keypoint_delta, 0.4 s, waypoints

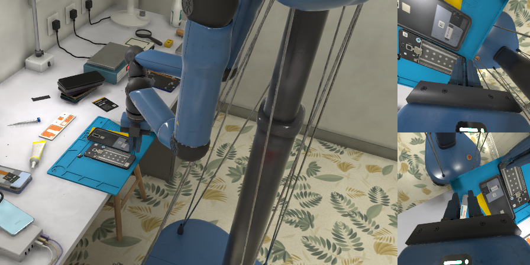R -80 933 1324, 22 88 -42, -52 -26 -81, 22. L -91 942 1169, 0 100 0, 100 0 -3, 13. Base. Camera 989, 8 59 80, 99 -13 0

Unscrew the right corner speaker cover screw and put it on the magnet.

R500500500 L500501499486500476512500526 B500500500
